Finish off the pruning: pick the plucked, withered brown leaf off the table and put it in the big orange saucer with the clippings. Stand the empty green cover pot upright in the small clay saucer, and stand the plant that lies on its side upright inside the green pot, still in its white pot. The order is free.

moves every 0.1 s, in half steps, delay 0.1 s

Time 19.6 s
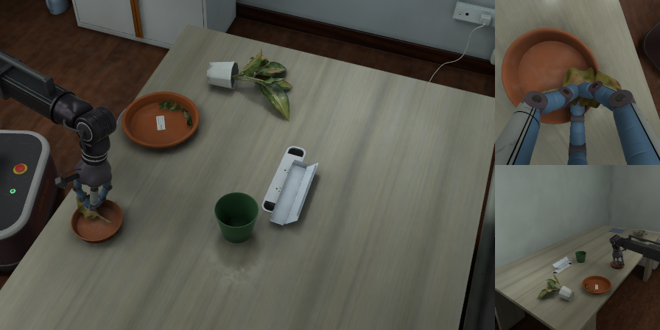C549 R404837511482597483477513597001t500494646i508504646m490506647e394778536

hold
hold
hold
R500496500
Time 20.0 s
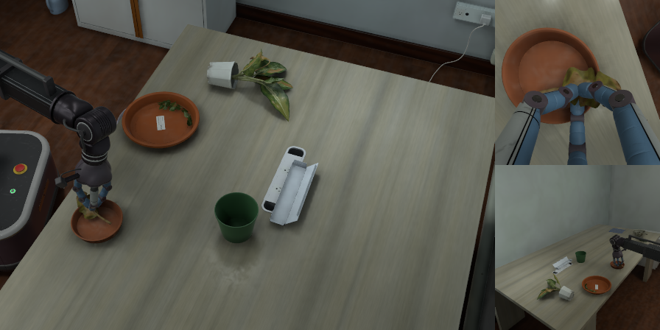C549 R404837511482597483477513597001t500494646i508504646m490506647e394778536

R500482500e503482499
R500464500e503464499
R500450500e503450499
R500448500e503448499
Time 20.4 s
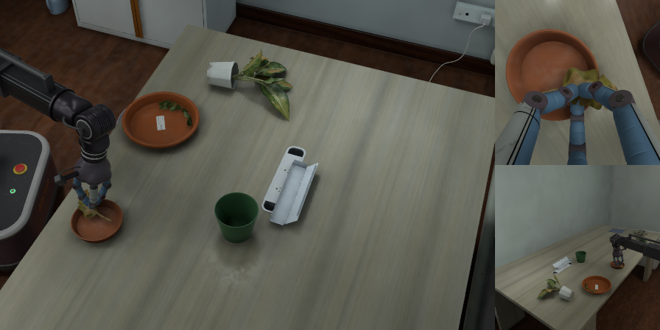C549 R404834511482597483477513597001t500494647i508504646m490505647e394776536

R500458500e503460499
R500476500
hold
hold
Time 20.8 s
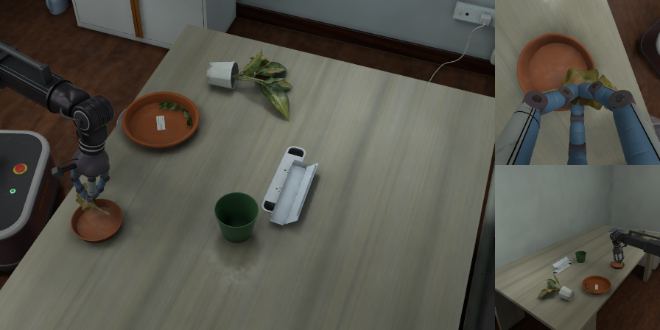C549 R404828511482597483477512597001t500494647i508504646m490505647e394769536

hold
R510502522
R520502545502500496500
R538504581503500493500
R549504607506498492500t500508496i489494493m512493493
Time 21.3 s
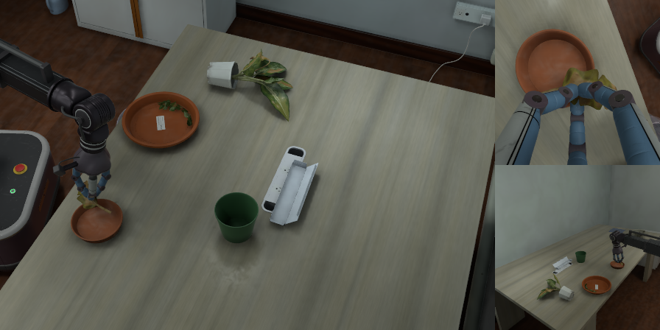C549 R405828514483597483477512597001t500494647i508504646m490505647e395768538

R558504626506498490500
R563506635506498490500
R562504636507500488500
R563504639509500489500
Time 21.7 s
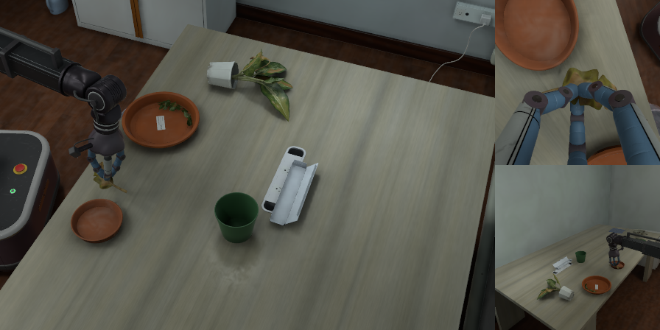C549 R413829531488598486477511597001t500494647i508504646m490505647e399768552

R563504639508500490500
R563504639510500491500
R563504639510500491500
R563502639512500492500
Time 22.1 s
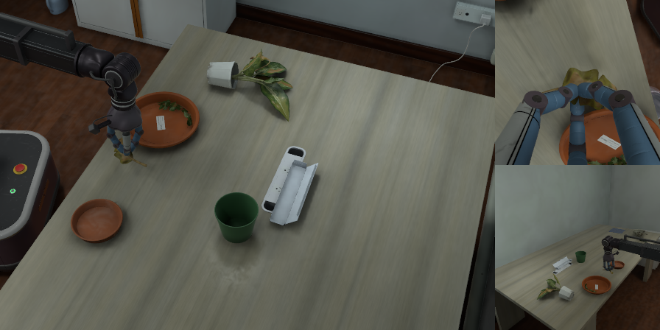C549 R423829553493599490478508597001t500494647i508504646m490505647e404768569

R563502639512498492500
R562500636512500492500
R556500621509500493500
R545500599509500495500
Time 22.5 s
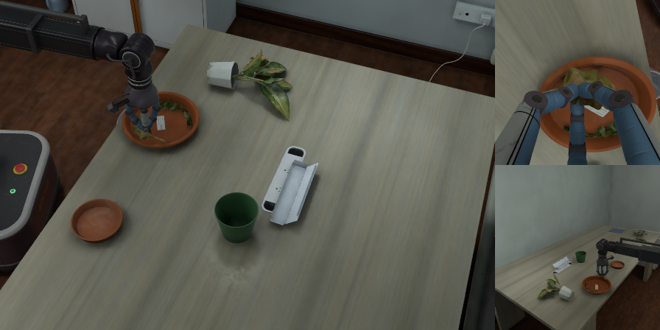C549 R433830575497600496478503597001t500494647i508504646m490505647e410768584

R535500573
R524500551505500498500
hold
hold
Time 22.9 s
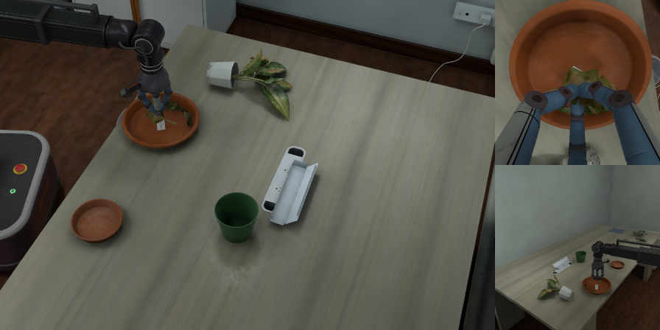C549 R439830588499600499478501597001t500494647i508504646m490505647e415768594

R502500505
hold
hold
hold
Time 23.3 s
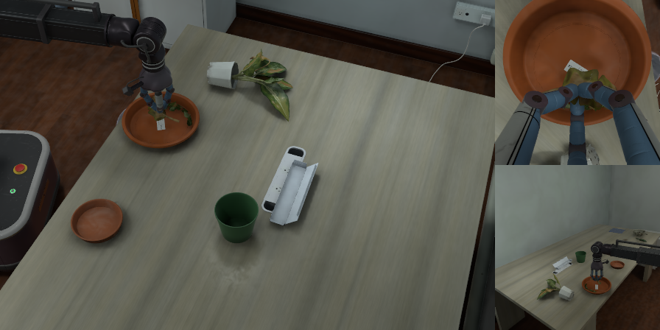C549 R440830590500600500478500598001t500494647i508504646m490505647e415768595

R500502500i488495492m512494493
R500512500e500512500
R500526500e500526500
R500542500e500542500
R500548500e500548500
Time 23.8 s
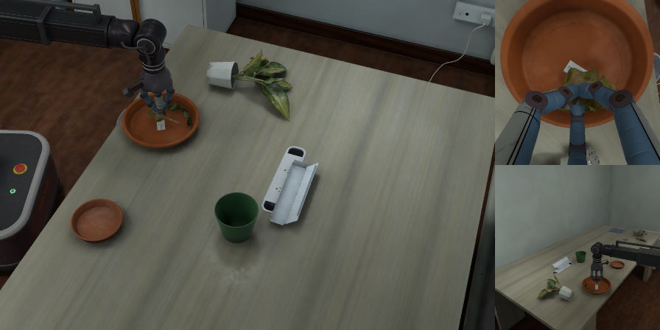C549 R440832590500600500478500598001t500494647i507504646m490506647e415770595

R500542500e500542500
hold
hold
R500502500
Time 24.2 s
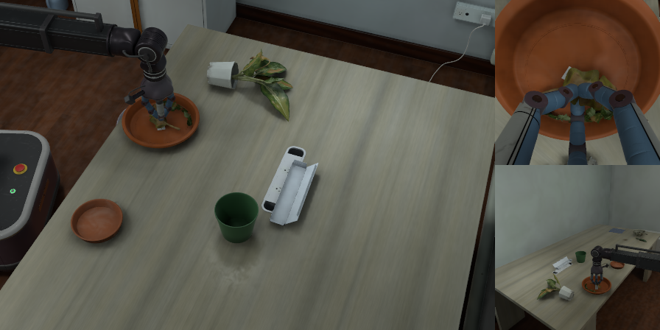C549 R440838590500600500478500598001t500494647i507504646m490506647e415776595

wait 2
Rt500504498i493497496m507496496
Rt500501500i499499500m501499500
Rt500499500i501500500m499500500
Rt500498500i501501500m499501500
Rt500498499i501501499m499501499
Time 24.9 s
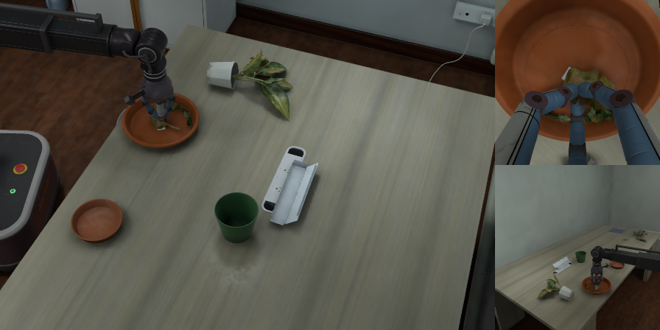C549 R440838590500600500478500598004t500493647i509504646m489506647e415777595

Rt500497499i502502499m498501499
Rt500491500i506504500m494504500
Rt500486500i511507501m490506500
Rt500486500i512507501m490506500
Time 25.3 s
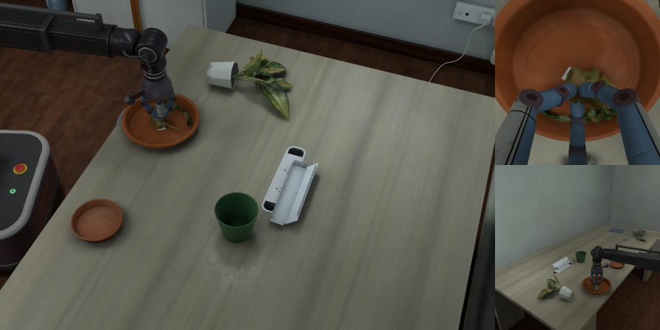C549 R440838590500600500478500598010t500489646i511506645m486508647e415777595

Ri508505501m494503500
hold
hold
hold
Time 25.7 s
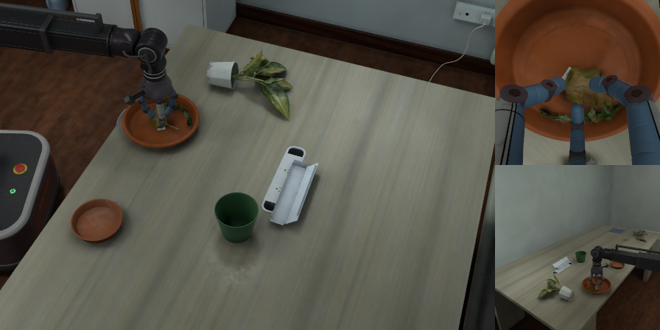C549 R440838590500600500478500598035t500475646i522512647m478513647e415777595

hold
R500496500
R500486500e500486500
R500470500e500470500
R500452500e500456500
R500436500e500444500
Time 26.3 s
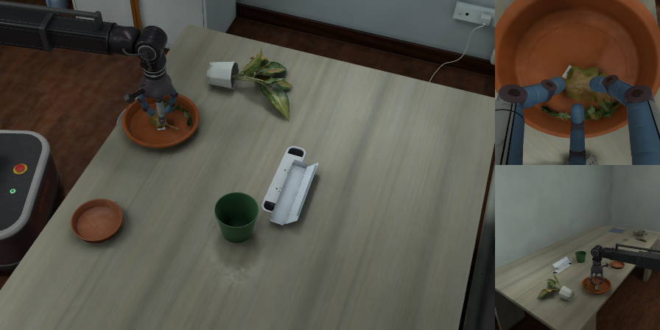C549 R440836590500600500478500598035t500475646i522513647m478513647e415775595

R500426500e500438500
R500426500e500438500
R500424500e500438500
R500424500e500438500
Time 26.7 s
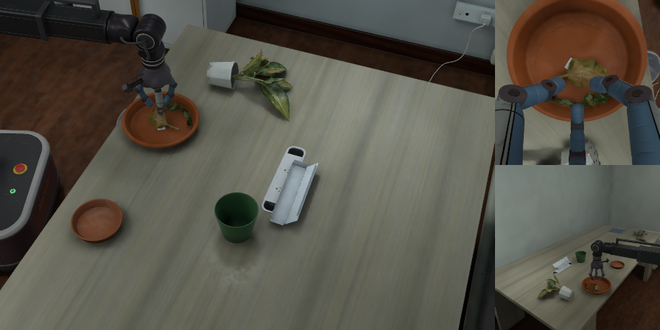C549 R440826590500600500478500598035t500475646i522513647m478513647e415766595

R500428500e500438500
R500440500e500440500
hold
R500478500
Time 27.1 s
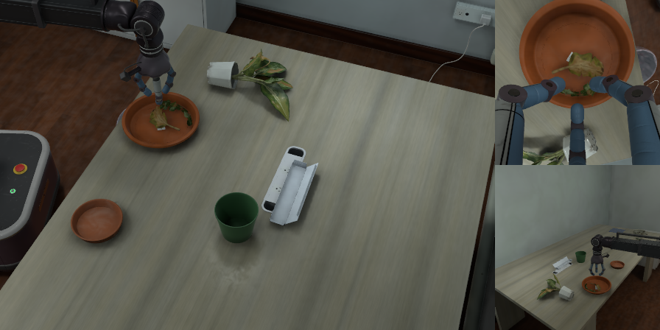C549 R440816590500600500478500598035t500475646i522513647m478513647e415756595

hold
hold
hold
R512500481499500497500t500497500i502501500m498501500
R524500458499502497500t500492500i507504500m493504500
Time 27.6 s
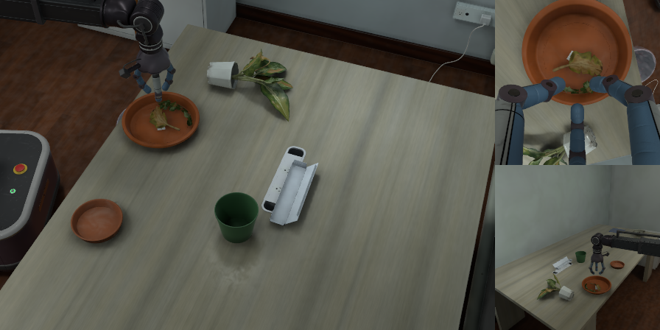C549 R440815590500600500478500598035t500475646i522513647m478513647e415753595

R544500425499502493500t500487500i512507500m489507500
R557500400499504493500t500484500i515509500m486509500
R566500382498504490500t500482500i516509500m484509500
R571500376496504490500t500482500i516509500m484509500
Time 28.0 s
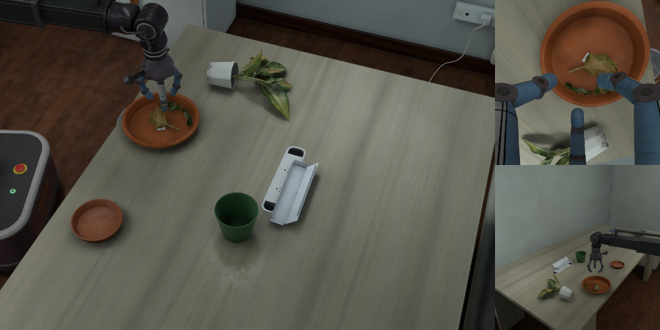C549 R445815581502600500479501598059t500462646i532518647m468519647e419753588

R573498372496502490500t500482500i516510500m483509500
R573498372496502490500t500482500i517510500m483510500
R575498371494500489500t500483500i516509499m484509499
R573498370494500489500t500488500
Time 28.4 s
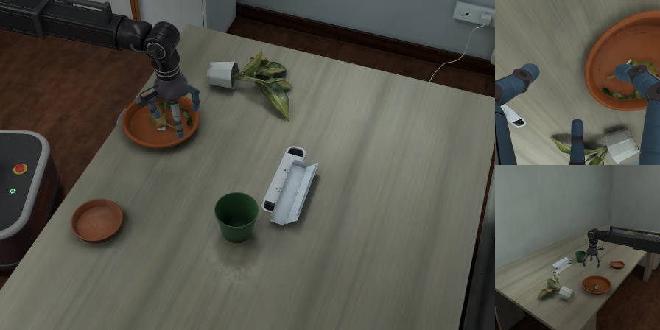C549 R456814562507600498480504598104t500439647i551530647m448530647e428753571

R575498373493500491500
R573496372493500491500i502501500m498501500
R573496372493500491500t500501500
R573496372493500491500t500501500
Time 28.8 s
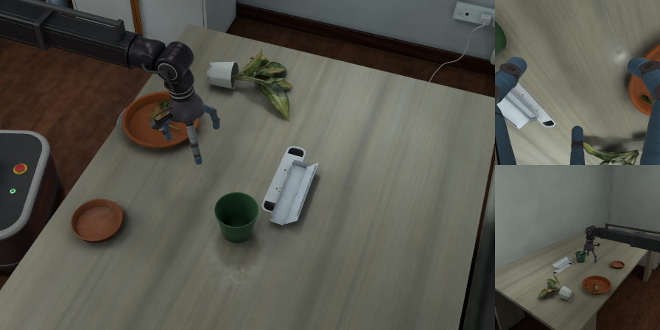C549 R467814545512599495481507598127t500428647i562535646m438535646e437753555

R573496372493498491500
R575496373493498491500
R575496373493498491500
R572494374493498491500
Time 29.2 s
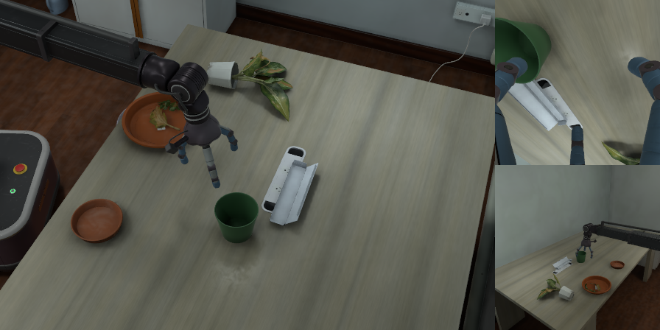C549 R480813522517598492481512597127t500429647i562536647m438536647e447753538

R563496390492498492500
R552496407492498492500
R538496434
R528498453
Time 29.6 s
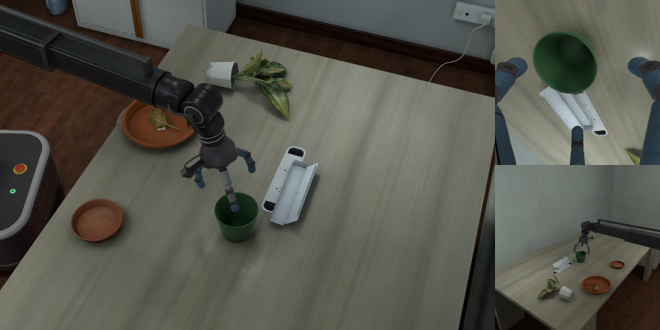C549 R490813504522597489480516597127t500429647i562536647m438536647e455753523

R516498472
hold
hold
hold
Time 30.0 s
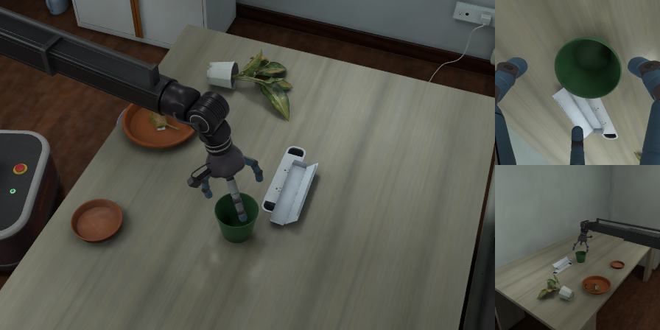C549 R494812498523596487480517596127t500429647i562536647m438536647e458753518

hold
R500504500
R500516500e497518501
R500536500e500534500
R500554500e500550500
R500570500e503560499
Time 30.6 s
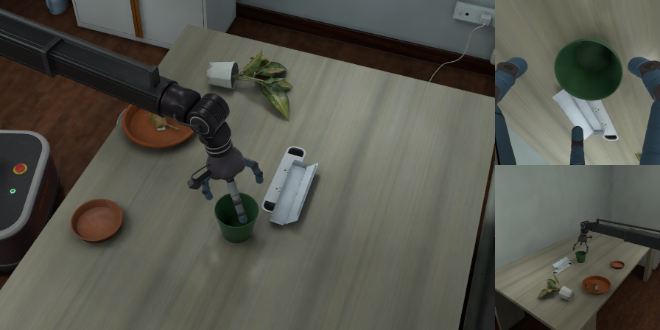C549 R494814498523596487480518596127t500429647i562536647m438536647e458755518

R500574500e503562497
R500576500e503562499
R500570500e499562502
R500556500e494558504
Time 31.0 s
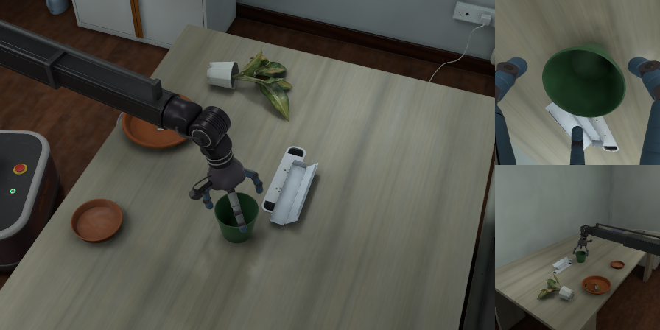C549 R494824498522597488480517596127t500429647i562536647m438536647e458765518

hold
hold
hold
hold
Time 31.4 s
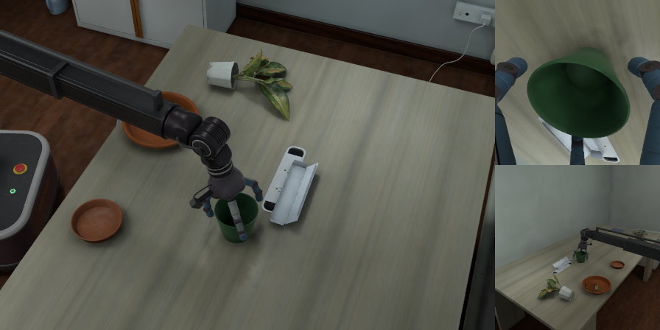C549 R494831498523596487480518596127t500429647i562536647m438536647e458772518

Rt500501500i499500500m501500500
Rt500505500i496498500m505498500
hold
Ri496497500m504497500
Rt500502500i496497500m504497500
Ri496497500m504497500
Rt500502500i495498500m505497500
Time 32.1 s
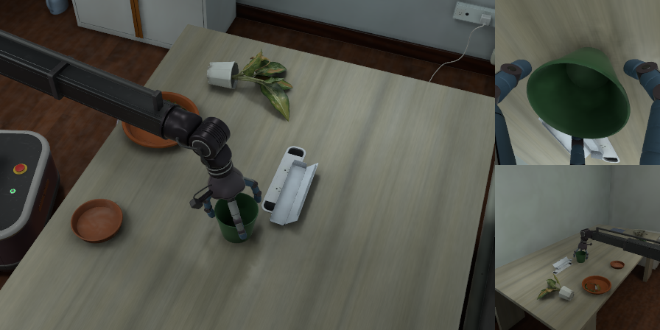C549 R494831498523596487480518596116t500434647i557533647m443533646e458772518

Rt500503500i495498500m505497500
Rt500503500i495498500m505497500
Rt500504500i495497500m505497500
Rt500504500i496497500m505497500
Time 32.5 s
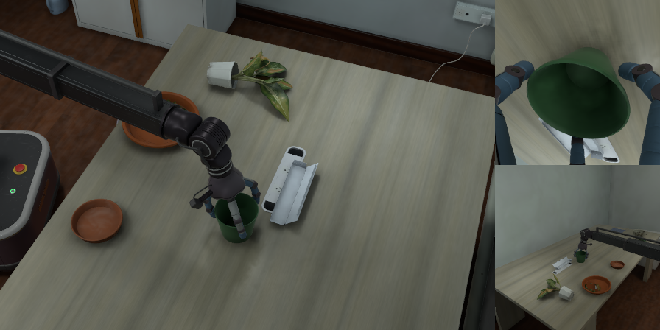C549 R494831498523596487480518596105t500437647i552530646m449529646e458772518

Rt500504500i496497500m505497500
Rt500504500i495497500m505497500
Rt500504500m505497500
Rt500501500i499500500m501500500
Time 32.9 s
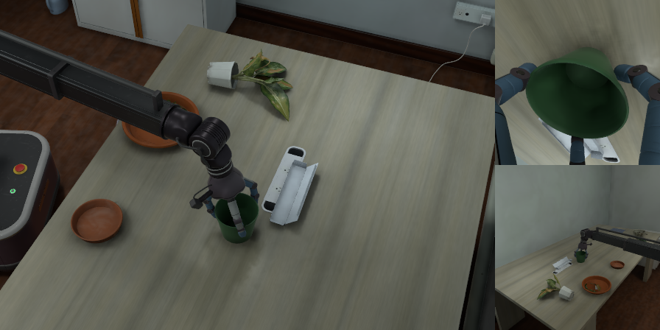C549 R494831498523596487480518596095t500441647i548527646m454526646e458772518

Rt500502500i495497500m505498500
Rt500506500i490495499m510495499
Rt500510500i487492499m513492499
Rt500509500
hold
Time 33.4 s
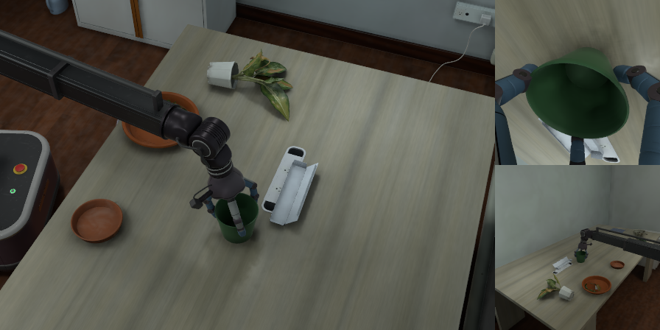C549 R494831498523596487480518596092t500443646i546527646m455526646e458772518

Ri487493499
Rm512493499
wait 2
R500498500
R500486500e497486501
R500470500e497470501
R500452500e497454501
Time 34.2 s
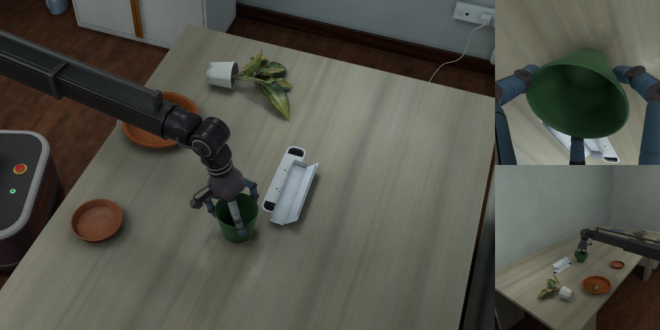C549 R494831498523596487480518596091t500444646i546526646m456525646e458771518

R500446500e499448502
R500452500e499454502
hold
hold
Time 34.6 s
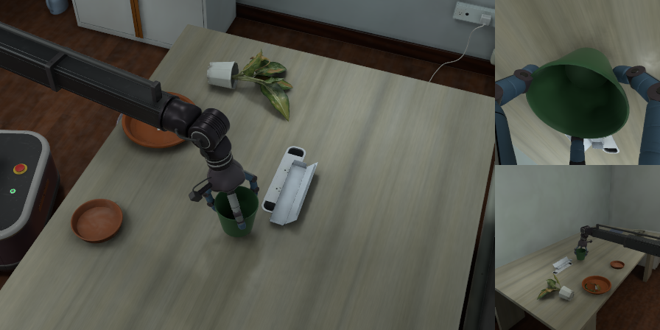C549 R494823498523596487480518596091t500444646i546527646m456525646e458764518

hold
hold
R497500501
R480500502m513494499
R455500503500502500500
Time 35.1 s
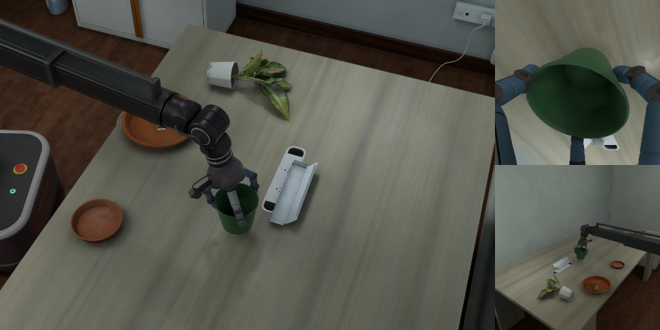C549 R494822498523596487480518596091t500444646i546527646m456525646e458762518

R422500505500504500500
R395500508500506500500
R377500509500506500500
R368500510500506500500
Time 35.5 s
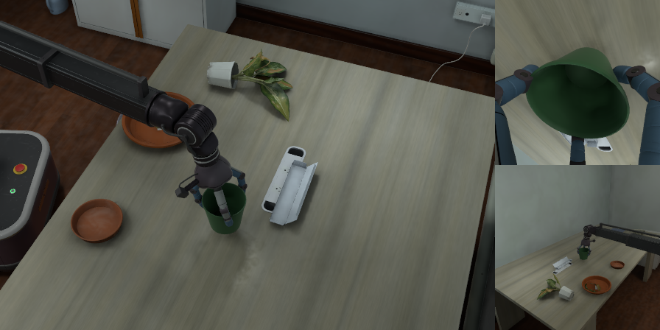C549 R487822499523596487481518597091t500444646i546527646m456526646e449762519

R364500509500508500500
R364500509500508500500
R364500510500508500500
R364500510500508500500
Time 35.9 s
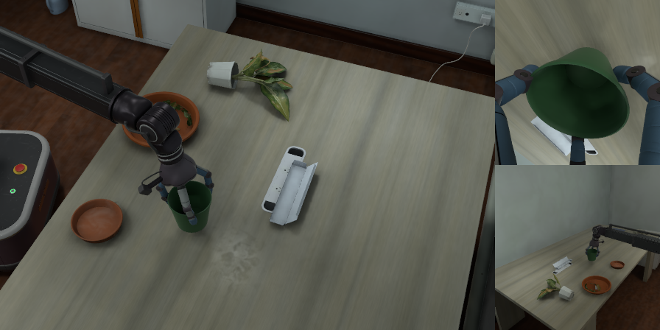C549 R464822500523596486485518597091t500444646i546527646m456526646e429762522

R364500510500510500500
R365500511500510500500
R366500509499510502500
R364500509499510502500
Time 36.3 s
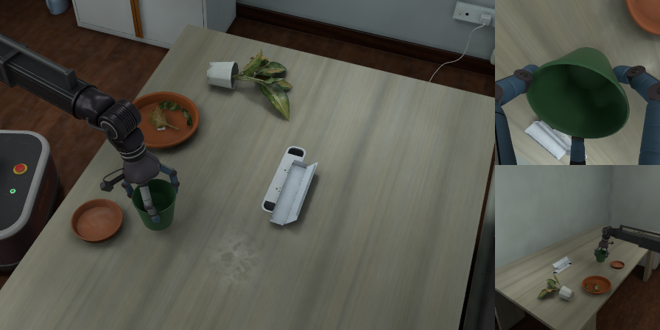C549 R443822502522596485490518598091t500444646i546527646m456526646e409762525

R364500510499510502500
R366500509502510501500
R383500510502510501500
R404500508500508500500
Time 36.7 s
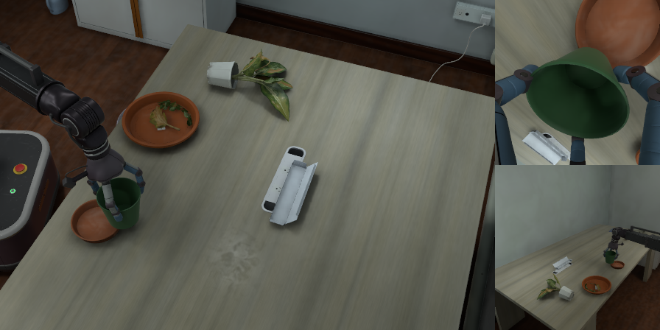C549 R422822503521596483495518598091t500444646i546527646m456526646e389762528

R430500506500506500500
R451500503i487494499
R471500501
R485500500499502502500
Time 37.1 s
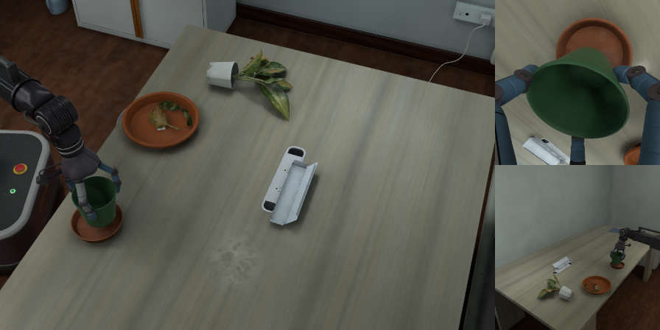C549 R409822504521596483499518598091t500444646i546527646m456526646e377762530

hold
hold
hold
hold
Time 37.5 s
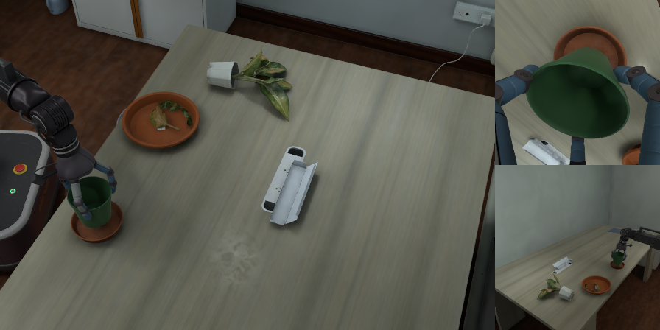C549 R407822504520596482500518598091t500445646i546527646m456526646e376762531

hold
R500504500
R500518500e498518499
R500534500501500498500e498534499
R500544500e498544499
R500542500e498542499
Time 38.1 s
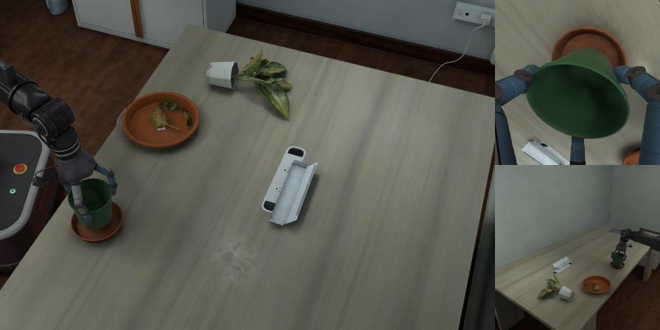C549 R407825504520596483500518598091t500445646i546527646m456526646e376764531

R500528500e500528500
hold
hold
hold
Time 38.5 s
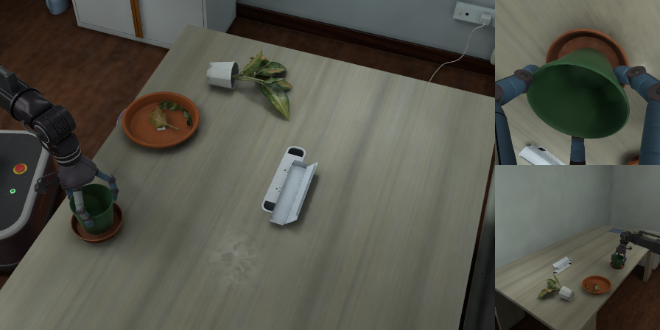C549 R407829504521596483500518598091t500445646i546527646m456526646e375770531

hold
Rt500503500i493497500m506497500
Rt500501500i500500501m500500501
Rt500499500i501500500m499500500
Rt500498500i501500500m499500500
Rt500497500i502501499m499501499
Rt500497500i502501500m498501500
Rt500492500i508504500m491505500
Rt500492500i508504500m490505500
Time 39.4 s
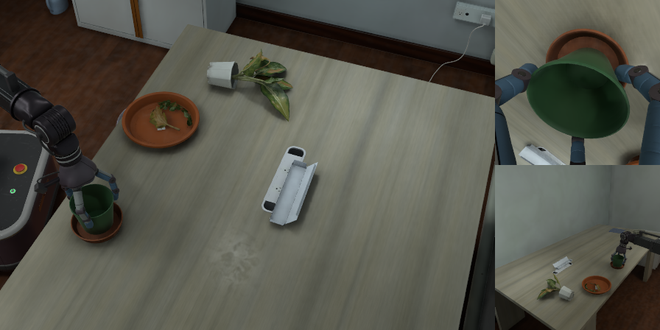C549 R407829504521596483500518598097t500441646i548529646m453528647e375770530

Rt500495500
hold
hold
hold
hold
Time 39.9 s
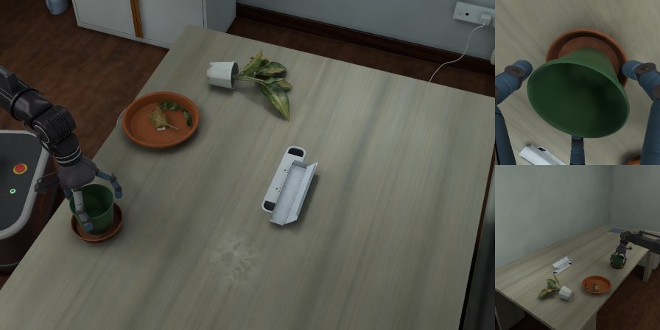C549 R407829504521596483500518598114t500434646i556532646m444533647e375770531

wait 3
R500496500
R500484500e502484501
R500464500e502466501
R500446500e499450502
R500432500e498440504
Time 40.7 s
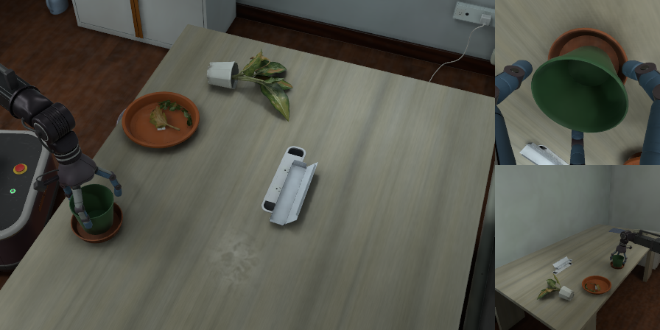C549 R407826504521596483500518598114t500434646i556533646m444533647e375768531

R500428500e498438504
R500432500e499438502
R500444500e503444499
hold
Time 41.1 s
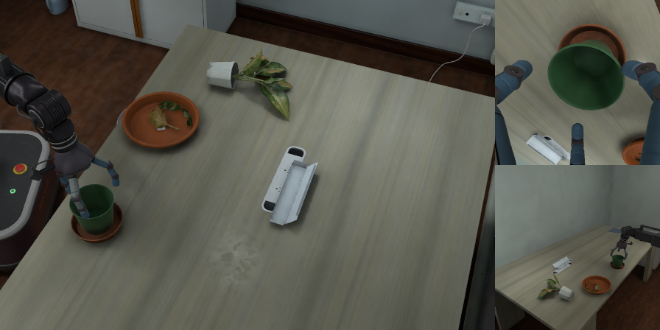C549 R407816504521596482500518598114t500434646i556533646m444533647e375758531

hold
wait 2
Rt500502500i502501500m498501500
Rt500509501
hold
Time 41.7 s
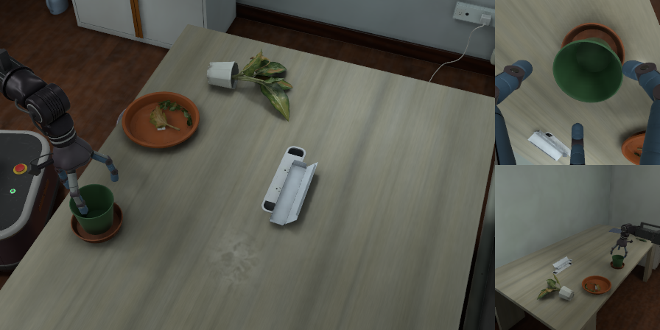C549 R407813504521596483500518598115t500435646i556533646m443533647e375754531

Rt500509501
Rt500511500
Rt500511499
Rt500511499
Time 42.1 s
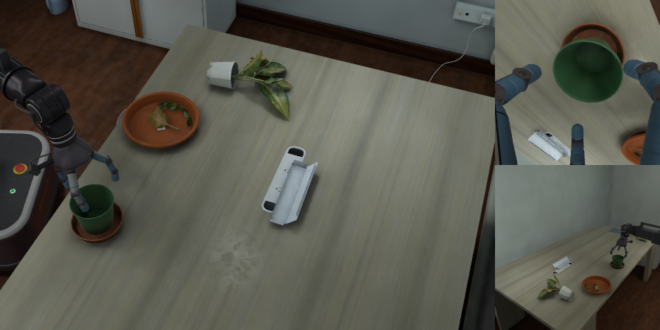C549 R407813504521596483500518598109t500446648i558533646m442534647e375754531

Rt500511498
Rt500511498
Rt500511497
Rt500511497
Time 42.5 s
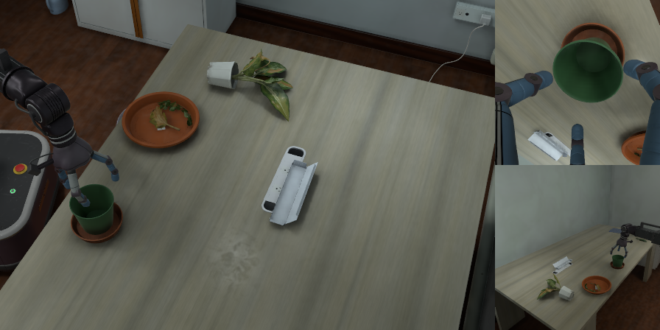C549 R407813504521596483500518598100t500459646i558533646m442534647e375754531

Rt500510497
Rt500510496
Rt500510496
Rt500509496
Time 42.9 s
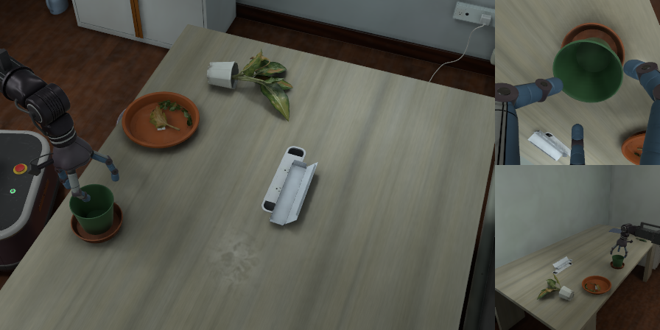C549 R407813504521596483500518598092t500472642i558533646m442534647e375754531

R503500503t500517493
R514500519501494503500t500516493
R529502540501488503500t500515494
R550502568500478504500t500514494
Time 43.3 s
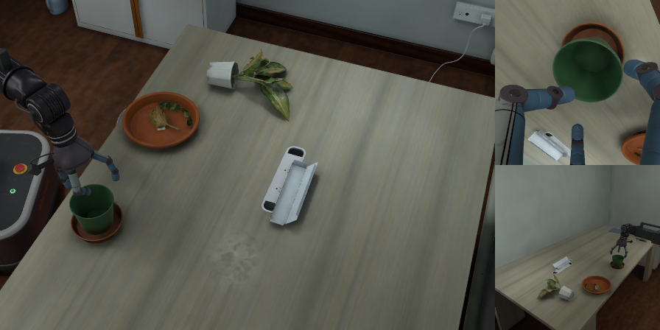C549 R407813504520596483499518598079t500491634i558533646m442534647e376754531

R567502593501470507500t500513494
R579502611501464509500t500513493
R585502618501462509500t500512492
R586504620501462507500t500512491
